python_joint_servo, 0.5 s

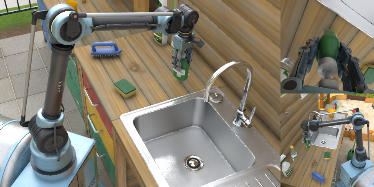R joints -51 16 105 0 90 79, 672 519 924, -1 0 -100, -47 -88 1, 48. Camera 1008 -881 2003, -27 70 -66, 93 36 0
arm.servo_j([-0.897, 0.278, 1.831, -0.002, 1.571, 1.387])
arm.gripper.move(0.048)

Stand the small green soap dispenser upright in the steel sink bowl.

arm.servo_j([-0.769, 0.136, 1.864, -0.009, 1.568, 1.256])
arm.gripper.move(0.043)
